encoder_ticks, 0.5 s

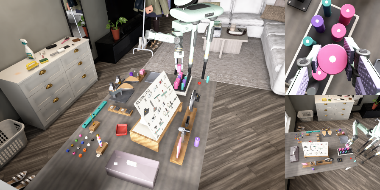R joints 6 108 -78 118 -90 74 52, 496 446 196, 20 43 -88, 91 -42 1, 36. Torso joints 611. Base. Camera 1404 1653 1063, -31 -72 -62, -90 44 -6
2112,3279,1163,3391,1020,2890,2642,36,611,0,0,2048

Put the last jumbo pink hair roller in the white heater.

2056,3276,1210,3602,984,3068,3112,28,611,0,0,2048
